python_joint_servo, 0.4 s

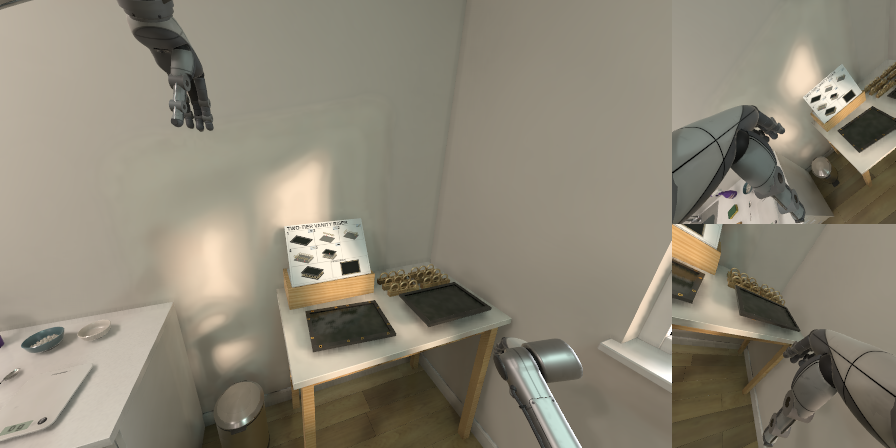R joints 7 29 18 104 10 -75 22, 560 -604 1048, 12 -8 -99, 84 -52 14, 104, tips 9 -10 133, 25 112 135, 7 113 135, -11 113 131. L joints 126 50 -71 72 93 -98 51, 667 132 1705, 0 0 -100, -100 0 0, 104, tips 9 10 133, 25 -112 135, 7 -113 135, -11 -113 131. Torso joints 931. Base. Head -12 19. Camera 147 -21 1673, 93 -19 -33, -21 -98 0
right.servo_j([0.120, 0.499, 0.312, 1.811, 0.181, -1.314, 0.390])
right.gripper.move(0.104)
right.move_thumb(0.009, -0.010, 0.133)
right.move_index(0.025, 0.112, 0.135)
right.move_middle(0.007, 0.113, 0.135)
right.move_ring(-0.011, 0.113, 0.131)
left.servo_j([2.202, 0.869, -1.239, 1.252, 1.627, -1.707, 0.883])
left.gripper.move(0.104)
left.move_thumb(0.009, 0.010, 0.133)
left.move_index(0.025, -0.112, 0.135)
left.move_middle(0.007, -0.113, 0.135)
left.move_ring(-0.011, -0.113, 0.131)
torso.move(0.931)
base.move(0.000, 0.000, 0.000)
head.move(-0.207, 0.328)

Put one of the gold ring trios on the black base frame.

right.servo_j([0.120, 0.500, 0.312, 1.806, 0.183, -1.310, 0.389])
left.servo_j([2.202, 0.863, -1.240, 1.245, 1.626, -1.707, 0.882])
base.move(0.002, -0.007, 0.009)
